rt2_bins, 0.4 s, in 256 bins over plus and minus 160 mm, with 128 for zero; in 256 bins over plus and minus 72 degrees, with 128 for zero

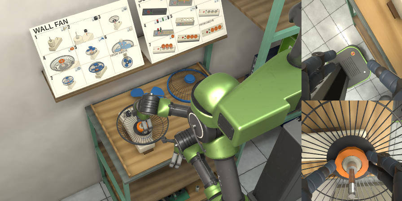R 478 269 1013, 0 0 -100, -100 -2 0, 47, tips 0 -33 145, 12 30 146, -12 32 147. L 265 223 997, 3 21 -98, 79 -61 -10, 51, tips 0 35 145, 12 -34 147, -12 -34 147. Base. Camera -407 675 2354, 57 -29 -77, -47 -88 -1

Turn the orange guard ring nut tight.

0 128 128 128 128 128 45 193 128 130 128 128 125 128 128 126 128 128 128 128 128 128 128 150 128 128 128 128 128 128 128 128 128 128 128 128
